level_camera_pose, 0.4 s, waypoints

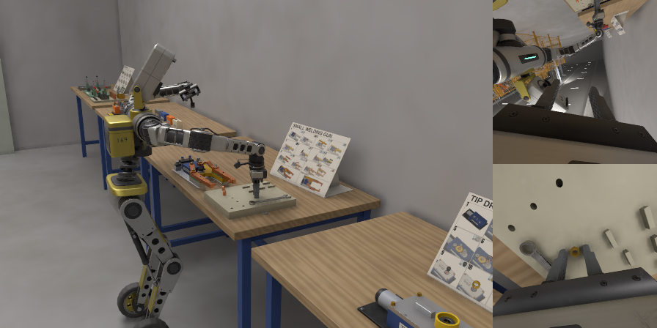R 45 764 1974, 0 100 0, -10 0 100, 31. L -293 421 2529, 20 6 -98, 89 -43 16, 56. Base. Camera 1664, 0 30 95, 100 0 0
R511691743500600500490500600031 L427605882520506402589457516056 B500500500

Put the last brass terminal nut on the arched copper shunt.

R511692743500600500490500600000
